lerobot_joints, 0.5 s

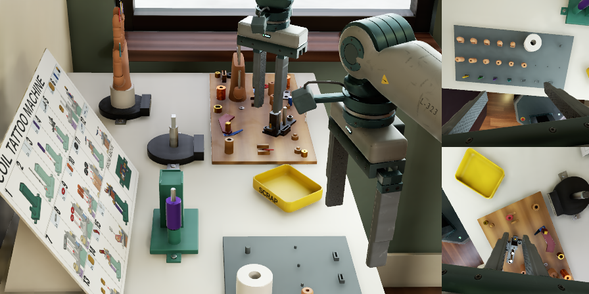R joints 57 61 -67 124 73 -93 15, 476 -329 100, 1 0 -100, 70 -71 0, 31. L joints 73 42 -73 118 81 -101 73, 527 195 178, 0 0 -100, 0 -100 0, 128. Torso joints 754. Base. Camera 914 925 767, -23 -83 -50, -97 25 1
{"right_j1.pos": 56.7, "right_j2.pos": 61.4, "right_j3.pos": -66.9, "right_j4.pos": 124.1, "right_j5.pos": 73.1, "right_j6.pos": -92.7, "right_j7.pos": 14.7, "right_grip.pos": 24, "left_j1.pos": 73.0, "left_j2.pos": 42.1, "left_j3.pos": -72.6, "left_j4.pos": 118.0, "left_j5.pos": 81.4, "left_j6.pos": -100.9, "left_j7.pos": 73.3, "left_grip.pos": 100, "t1.pos": 754.0, "forward.pos": 0.0, "left.pos": 0.0, "turn_left.pos": 0.0}

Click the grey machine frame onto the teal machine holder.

{"right_j1.pos": 54.4, "right_j2.pos": 66.5, "right_j3.pos": -66.5, "right_j4.pos": 126.3, "right_j5.pos": 73.4, "right_j6.pos": -90.3, "right_j7.pos": 15.7, "right_grip.pos": 24, "left_j1.pos": 73.0, "left_j2.pos": 42.0, "left_j3.pos": -72.6, "left_j4.pos": 117.9, "left_j5.pos": 81.4, "left_j6.pos": -100.9, "left_j7.pos": 73.3, "left_grip.pos": 100, "t1.pos": 754.0, "forward.pos": 0.1, "left.pos": 0.0, "turn_left.pos": 0.0}
